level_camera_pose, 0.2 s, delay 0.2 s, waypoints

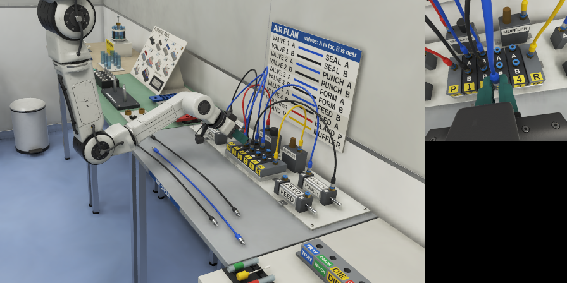R 134 636 1414, 68 63 37, 48 -1 -87, 13. Base. Camera 1615, 2 42 91, 100 -5 0
R534659604568563537548499413013 B500500500

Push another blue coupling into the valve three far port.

R554663612569563537548499412000
